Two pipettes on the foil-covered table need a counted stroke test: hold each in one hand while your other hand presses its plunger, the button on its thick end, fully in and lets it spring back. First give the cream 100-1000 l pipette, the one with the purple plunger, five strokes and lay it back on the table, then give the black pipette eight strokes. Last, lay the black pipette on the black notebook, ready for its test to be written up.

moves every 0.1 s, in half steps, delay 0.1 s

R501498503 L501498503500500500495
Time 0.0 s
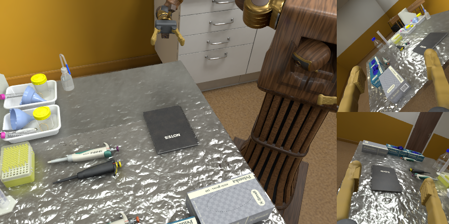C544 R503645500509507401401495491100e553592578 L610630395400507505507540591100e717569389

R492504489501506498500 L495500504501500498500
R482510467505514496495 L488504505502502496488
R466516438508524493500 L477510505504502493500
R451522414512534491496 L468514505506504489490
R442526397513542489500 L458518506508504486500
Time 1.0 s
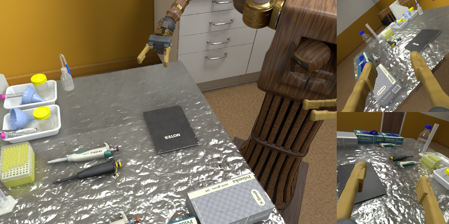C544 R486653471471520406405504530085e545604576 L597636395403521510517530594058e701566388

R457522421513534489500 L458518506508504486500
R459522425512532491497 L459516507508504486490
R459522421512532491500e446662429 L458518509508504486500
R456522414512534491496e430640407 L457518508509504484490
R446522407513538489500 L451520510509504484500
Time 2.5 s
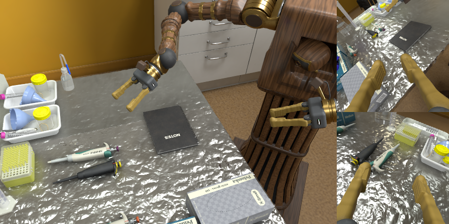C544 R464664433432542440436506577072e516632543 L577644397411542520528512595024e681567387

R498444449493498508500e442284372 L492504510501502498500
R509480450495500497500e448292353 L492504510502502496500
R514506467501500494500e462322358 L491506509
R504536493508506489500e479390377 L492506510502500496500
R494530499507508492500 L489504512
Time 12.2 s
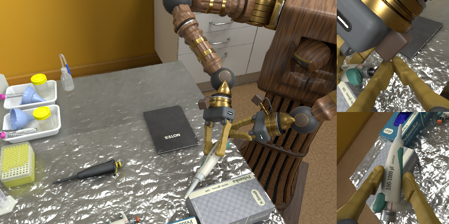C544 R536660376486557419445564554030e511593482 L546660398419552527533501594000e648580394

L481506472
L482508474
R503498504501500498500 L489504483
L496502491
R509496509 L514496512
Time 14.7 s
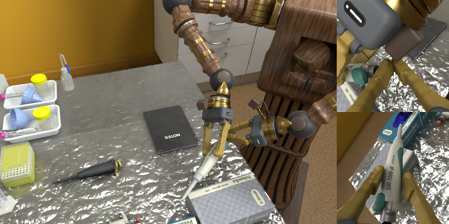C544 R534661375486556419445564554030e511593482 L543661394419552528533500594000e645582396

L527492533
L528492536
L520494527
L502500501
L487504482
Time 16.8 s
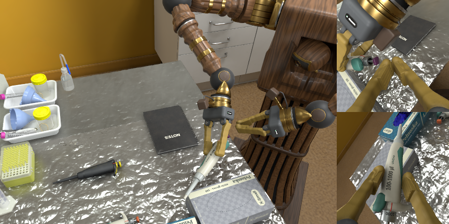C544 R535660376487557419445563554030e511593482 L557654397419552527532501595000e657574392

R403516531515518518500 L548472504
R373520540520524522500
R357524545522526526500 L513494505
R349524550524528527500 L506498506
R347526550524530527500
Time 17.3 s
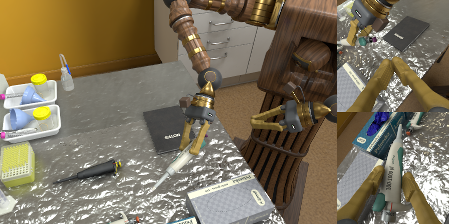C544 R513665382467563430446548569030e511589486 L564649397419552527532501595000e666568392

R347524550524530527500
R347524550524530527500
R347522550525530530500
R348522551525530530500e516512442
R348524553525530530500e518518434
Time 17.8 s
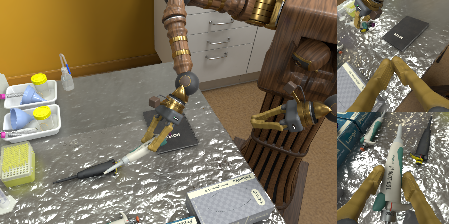C544 R483670391444565449454527585030e512589484 L564649397419552527532501595000e666568392

R348522553524528527500
R350524552524528527500
R357528549522528526500
R368538546521526525500
R394556535516520520500
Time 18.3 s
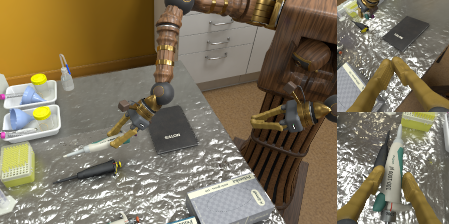C544 R455675400426561471468507594030e513593476 L564649397419552527532501595000e666568392

R422574526511512513500
R451582514507506508500
R473580508
R488564505
R500548504500500500500
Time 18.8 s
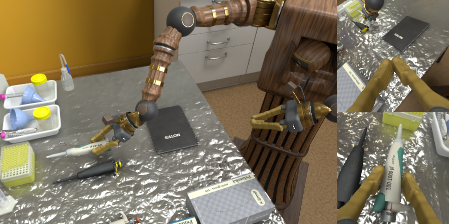C544 R443690402421557478473499596030e515607468 L564649397419552527532501595000e666568392

hold
hold
hold
hold
hold
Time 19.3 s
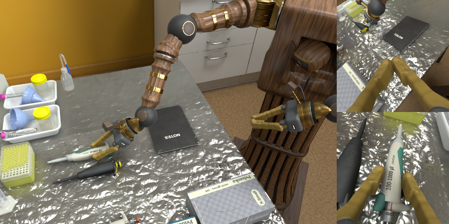C544 R443693402421558478473500596030e516610467 L564649397419552527532501595000e666568392

R504498509
hold
R505498507
hold
hold
R505498507500500500534
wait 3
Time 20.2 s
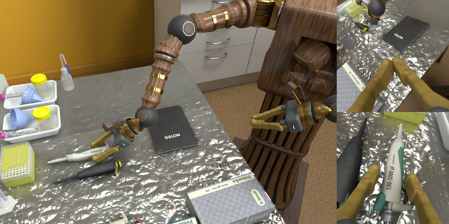C544 R443694402421558478473500596053e516610467 L564649397419552527532500595000e666568392

hold
hold
R505484507
R509460509
R517428502
R525402491502498501500
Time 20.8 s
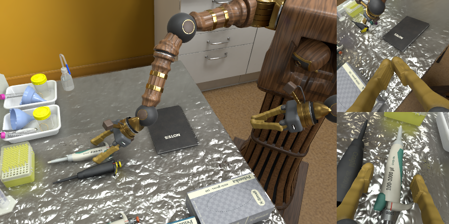C544 R443691402421558478473500596064e516609467 L564649397419552527532500595000e666568392

R536396467500494500500
R544410437500490500500
R545432422500488500500
R541454422502488501500
R530470441502490501500
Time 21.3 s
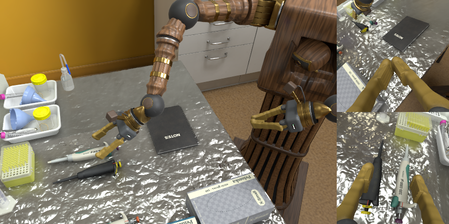C544 R450674390423558473467500594064e518597466 L564649397419552527532500595000e666568392

R520484468
hold
hold
hold
hold
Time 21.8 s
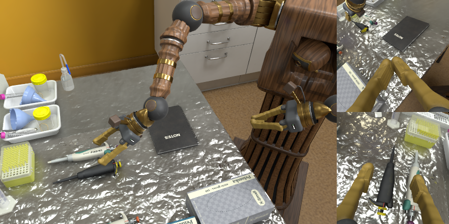C544 R452672385423558471465500593064e519597464 L564649397419552527532500595000e666568392

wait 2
R499518506
R496540507
R492568507
R490584506
R490582506
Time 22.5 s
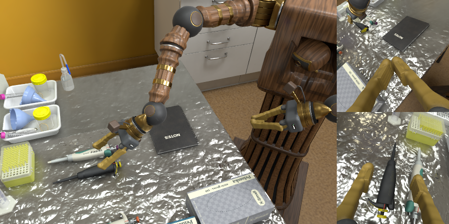C544 R451681385424558471465499594064e520604461 L564649397419552527532501595000e666568392

R490572506497500501500
R494556506
R496544507
R500528509500500500500
hold
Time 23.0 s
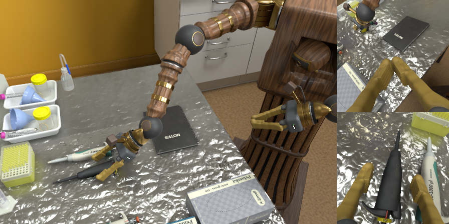C544 R448693384424557471465500594064e522616457 L564649397419552527532501595000e666568392

hold
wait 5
R508492511
hold
hold
hold
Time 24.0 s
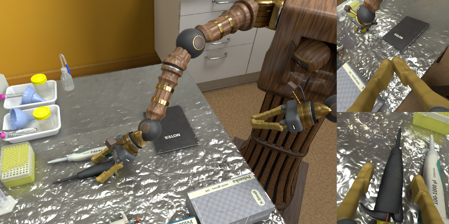C544 R448693384424558471465500594064e523617457 L564649397419552527532500595000e666568392

hold
R509494512500500500460
R509494512500500500460
R509494512500500500460
R509494509500500500460
R509496509499500502490
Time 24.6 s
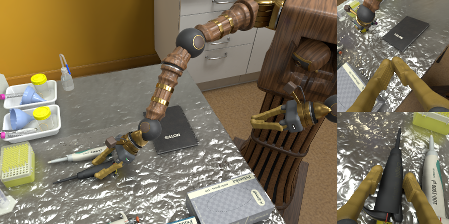C544 R448693384424558471465500594034e522616457 L564649397419552527532500595000e666568392

R509496509501500503490
R511480513501500503490
R516452513
R532420513496498498500
R558396511495494493500
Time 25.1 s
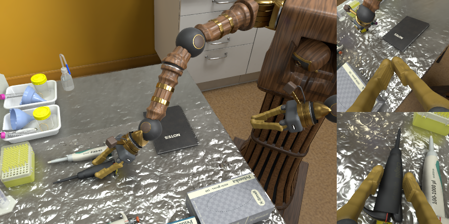C544 R448690384423557471464500593033e521612459 L564649397419552527532500595000e666568392

R590398506490490485500e489400533
R618416501484484480500
R640438495479478475500
R653456491477476471500
R662464488476474469500
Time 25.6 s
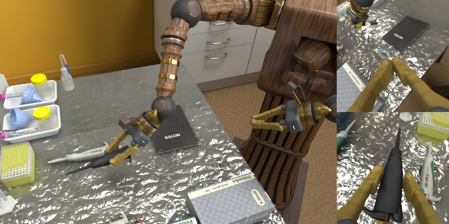C544 R467674383433561459457513589033e517592470 L564649397419552527533500595000e666568392

R664466488476474469500
R664468488476472469500
R664468488476472469500
R664468488474472468500
R666466489474472468500
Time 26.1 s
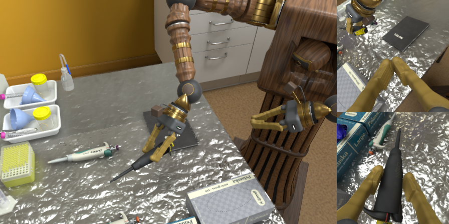C544 R494669380452564441448533579033e514589478 L564649397419552527533500595000e666568392

R666466489474472468500 L492508507
R666466489476472469500e500518488 L473520512
R650470489477474471500e502522480 L452532517
R628474491481478476500 L439542519
R591482496487484482500 L434544521
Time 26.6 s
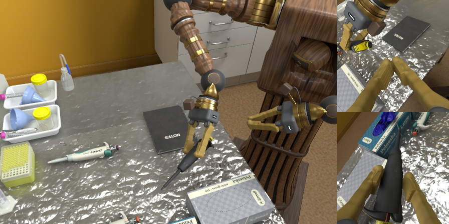C544 R527662377478560423445558560033e512591482 L560652398419552528533500595000e660572391

R556488499492490489500 L438542521
L452532517
L470520513
hold
hold
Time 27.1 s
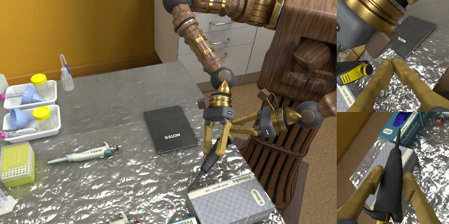C544 R536660376486557419445564554033e511593482 L550659401419552528533500594000e652579392

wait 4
R503500504
hold
hold
R503500504
hold
hold
L498500495
L493500484
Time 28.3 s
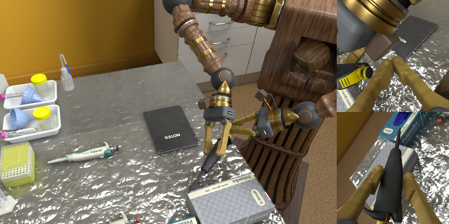C544 R536660376486557419445564554033e511593482 L549659401419552527533500595000e652579392

L486502476
L484504475
L484506475499500502500
L487506479
L488504480
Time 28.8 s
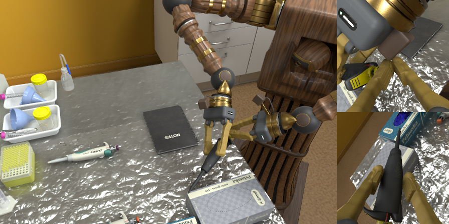C544 R536660376486557419445564554033e511593482 L546660396419552528533501594000e648580395

L491504484
hold
L497502489
hold
hold
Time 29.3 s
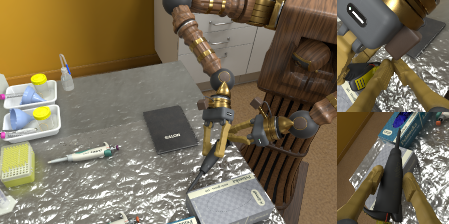C544 R535660375485557419445564554033e511593482 L544660394419552528534501594000e646581396

hold
L514496512
L525492530
L526492532
R504498509500500500500 L517494523
R502498505 L502500501
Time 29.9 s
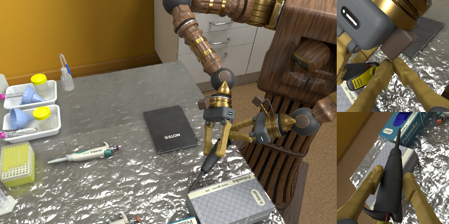C544 R536660376486557419445564554033e511593482 L547659397419552527533501594000e650580394

L488506484
L485506478
L485506478
hold
L498502492
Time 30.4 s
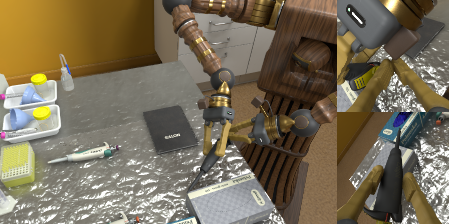C544 R535660376486556419445564554033e511593482 L545660394419552528533501594000e647581395

L512498511
L524494527
L525494530
L517496523
L502500501
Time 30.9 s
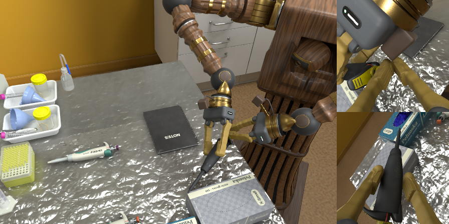C544 R536660376486557419445564554033e511593482 L547659397419552527533501594000e650580393

L490504485
L485506478
L485506478
hold
L498502492500498500500
